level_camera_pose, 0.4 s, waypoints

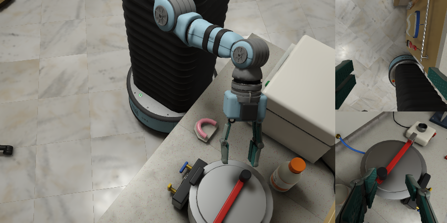R 165 735 274, -3 71 -71, -100 -4 0, 52. L 603 753 863, 0 100 0, -60 0 -80, 120. Camera 950, 0 88 47, 100 0 0
R541684319497571429400496500052 L651688466500600500440500420120

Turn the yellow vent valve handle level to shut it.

R509687325503573432411470464052 L650688466500600500440500420120
